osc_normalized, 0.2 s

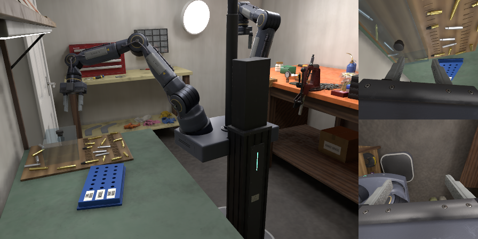R 303 -347 408, 0 0 -100, 0 -100 0, 110. L 272 673 202, -37 22 -90, -52 -86 1, 56. Base. Camera -1065 839 547, 84 -45 -31, -48 -87 -4

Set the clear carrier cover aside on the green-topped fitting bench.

[0.000, 0.000, 0.000, 0.000, 0.000, 0.000, -1.00, -0.051, 0.241, -0.184, 0.027, 0.056, -0.089, -0.02, 0.000, 0.000, 0.000]
